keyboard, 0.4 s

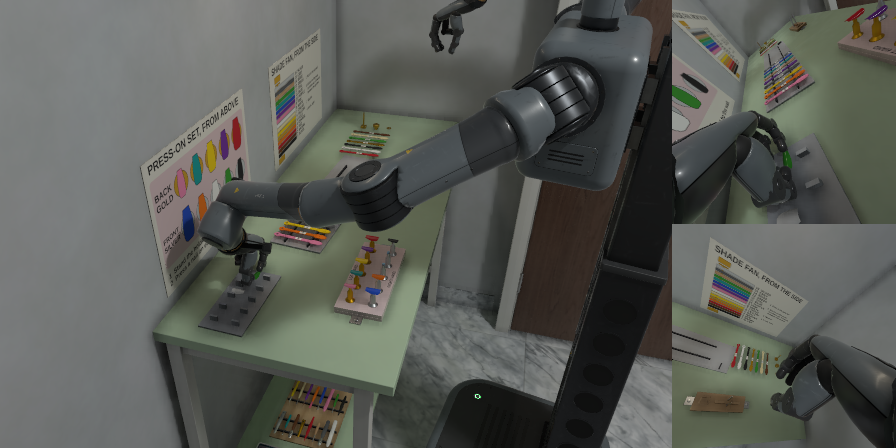R 294 438 1565, 1 100 0, -75 0 66, 22, tips 17 28 124, 25 66 125, 6 66 124, -13 40 66. L -185 785 1010, 0 100 0, -18 0 -98, 10, tips 17 -28 108, 25 -64 109, 6 -44 75, -13 -40 67. Base. Camera 790, 0 54 84, 100 0 0

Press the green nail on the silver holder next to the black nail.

L> x1 thumb 0 0 -1 index 0 0 -1 middle 0 0 -3 ring 0 0 -3
